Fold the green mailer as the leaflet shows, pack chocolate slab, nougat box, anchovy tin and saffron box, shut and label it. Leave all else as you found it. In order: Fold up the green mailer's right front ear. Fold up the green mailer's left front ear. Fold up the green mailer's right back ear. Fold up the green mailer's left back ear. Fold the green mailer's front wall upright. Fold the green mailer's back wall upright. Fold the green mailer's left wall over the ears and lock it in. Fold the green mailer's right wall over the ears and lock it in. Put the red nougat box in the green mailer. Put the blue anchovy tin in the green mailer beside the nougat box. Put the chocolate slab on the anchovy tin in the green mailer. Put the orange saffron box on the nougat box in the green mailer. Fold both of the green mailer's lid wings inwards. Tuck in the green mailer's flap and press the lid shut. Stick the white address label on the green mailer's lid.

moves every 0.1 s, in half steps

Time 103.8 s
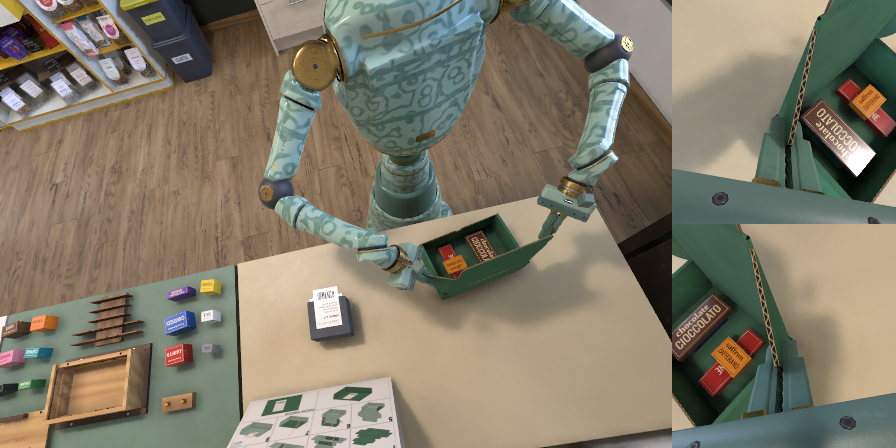C565 R526727303567570475465500406002e427683355 L595727328466570438413501549002e638679430

R508500514501538502500 L485504509503464501500
R509500511501536502500 L483504506503464501500
R509500511501536502500 L482504504503464501500
R510500513500536500500 L482506504503464501500
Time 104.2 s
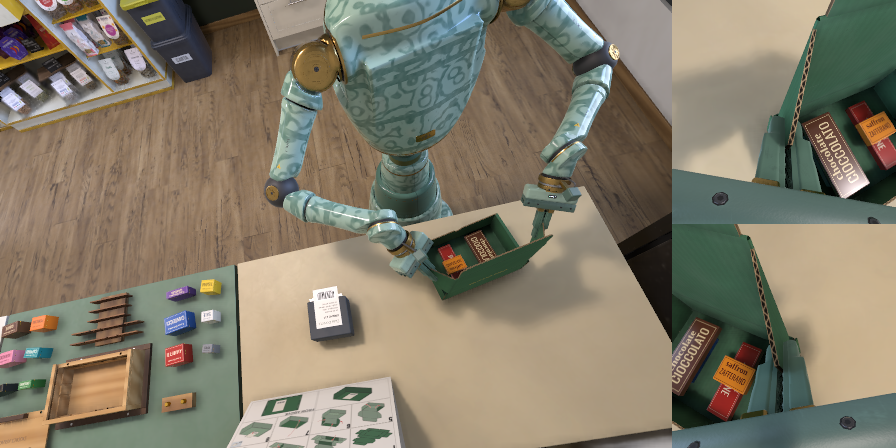C565 R527727306558570459443500418002e430689359 L593726330483570431403501525002e634686432

R510502513497536499500 L482508504500466500500
R511502514495536499500 L482508504497466499500
R511502514493536497500 L482508504496466500500
R512504512493536497500 L480508503496464500500
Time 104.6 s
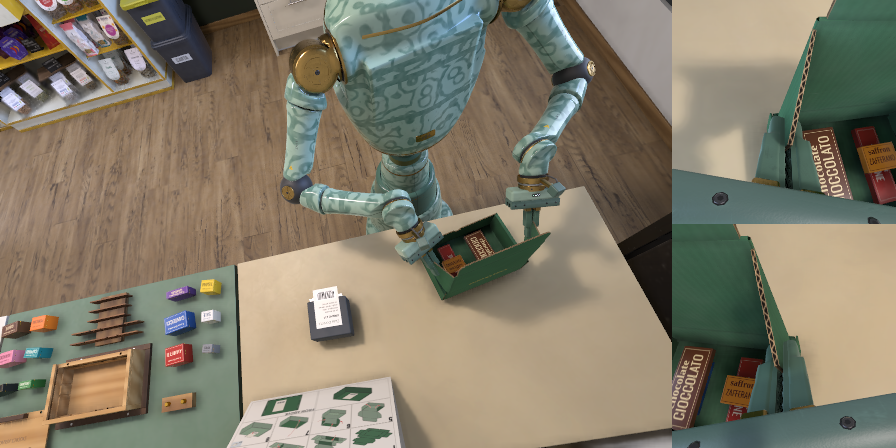C565 R529727309544567440420499440002e437699367 L589727331506567426400502494002e625696432

R512504512493536497500 L480510503493464500500
R511506514492534495500 L480510503490466499500
R510508517490532495500e546532540 L482512504488470500500
R509510518486530492500e537526541 L481514507483472499500
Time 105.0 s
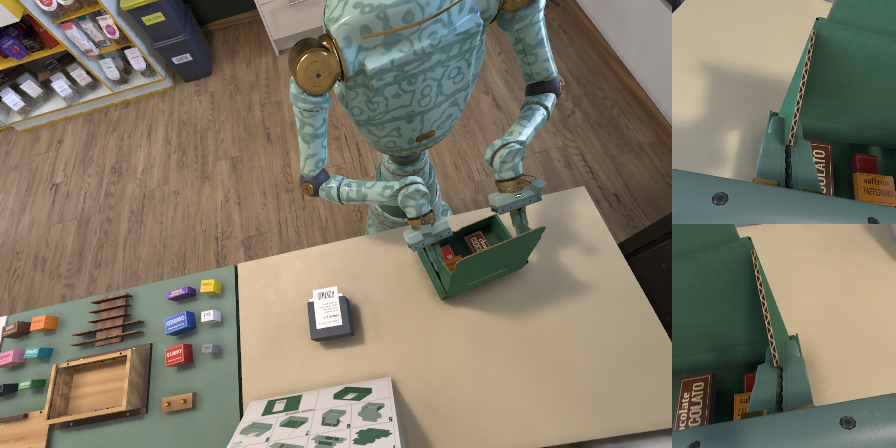C565 R531728312529561426407500464002e448708376 L585728332526561425405500467002e610706432

R507514519479526489500 L483518510479474496500
R503518520474514488500 L488524514473486493500
R497522523468504489500 L490528518469496491500
R495526522466498490500 L494530520467500488500
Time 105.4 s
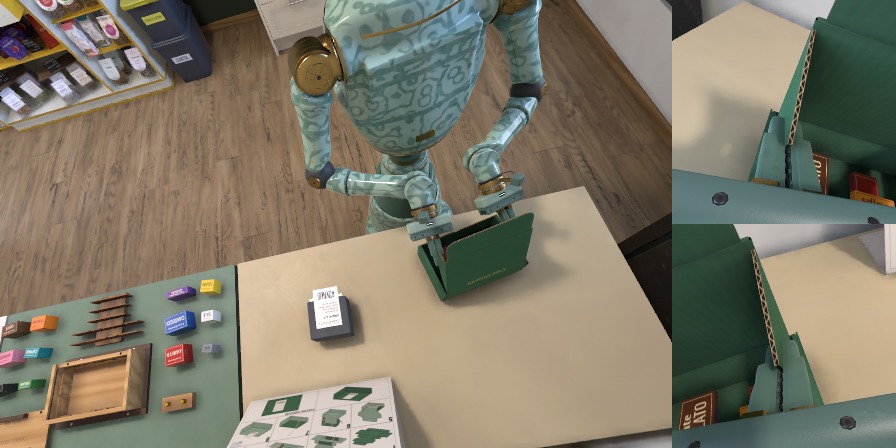C565 R531732316523541412403505476002e449711385 L582731334538541417410496456002e604710438

R495526519466498490500e484502517 L495530519469500488500e497506523
R496528516466500490500e494504513 L494532518469500488500e492506514
R498526515467500492500 L495532515469500488500e486508508
R498522513473498493500 L496528512475500490500
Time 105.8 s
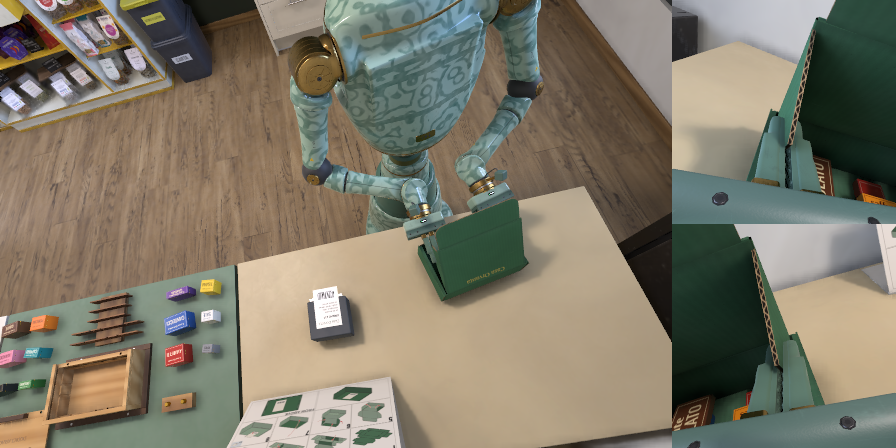C565 R530737319526516405404507475002e447712388 L581737338541515410409493458002e603711442

R499518510478498495500 L496524509481500493522
R501510506 L498516504491500496500
R501504502496500500500 L501506502498498497500
hold
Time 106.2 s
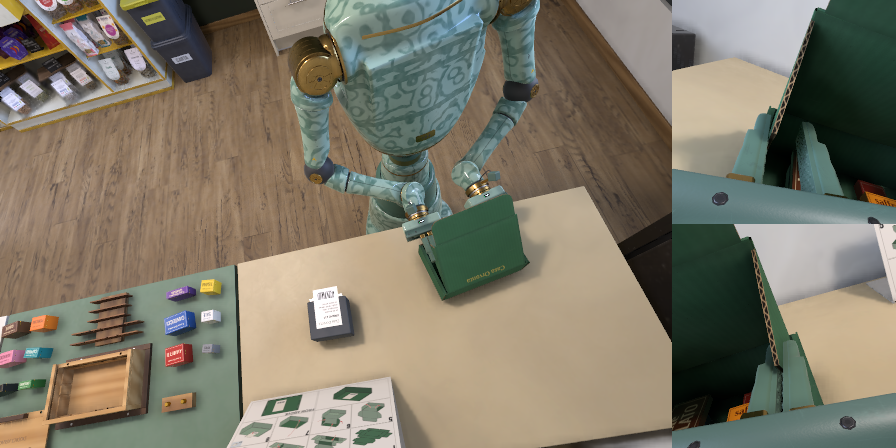C565 R530740321527506404404508473002e448713389 L581740339541505409409493459024e600712442

L499500503
L493498516
L486498534
L477496554
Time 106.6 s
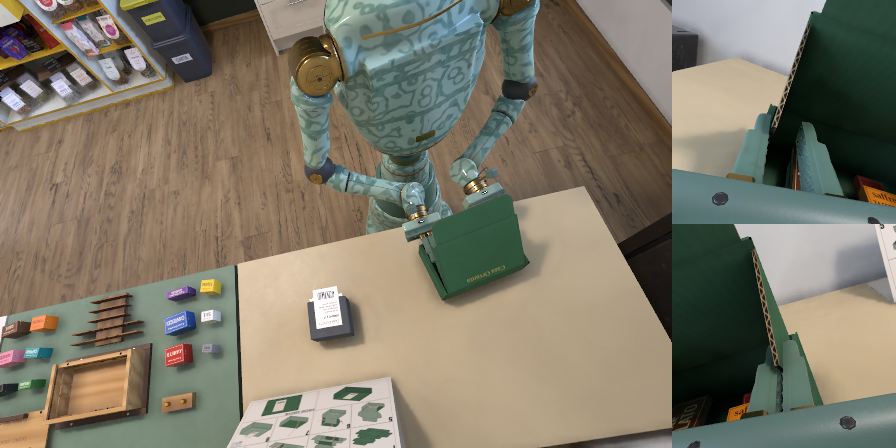C565 R530740321528506404404508473002e448713389 L579740343542505409409493458024e600713445

L474492565
L495480561500500500500e521492546
L521464550500502500500
L540448523507512500500
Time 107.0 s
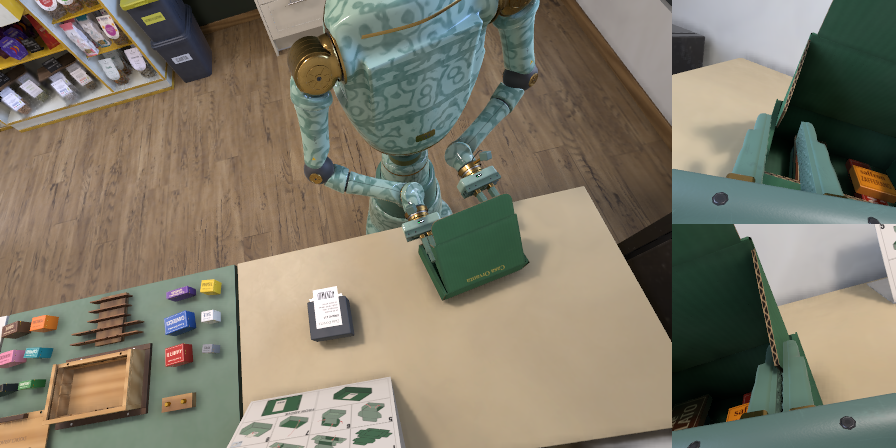C565 R530740321528506404404508473002e448713389 L578735355541506409409493459024e604711455

L544436495515524498476
L538426477520530497500
L526422473520530497500e595434480
L514418477518530499500e587430473
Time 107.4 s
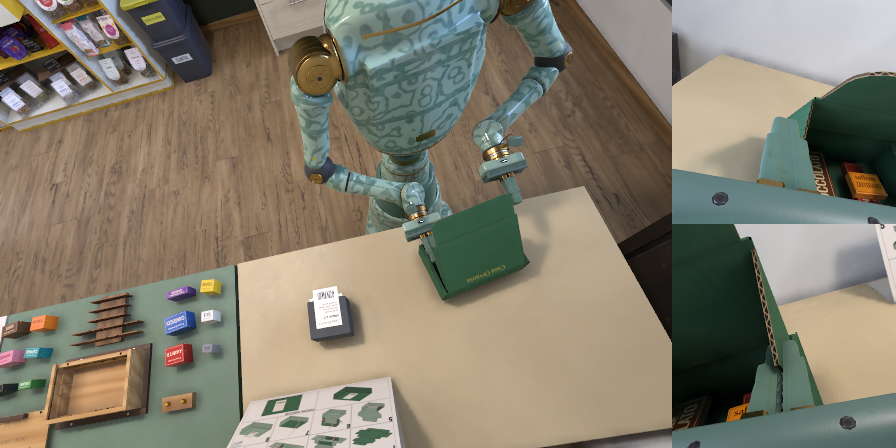C565 R530740321528506404404508473002e448713389 L586720352522518404403499477000e624699455

L507414481518532499500
L496414486521532499500
L483420492521530499500
L459438490520530497500
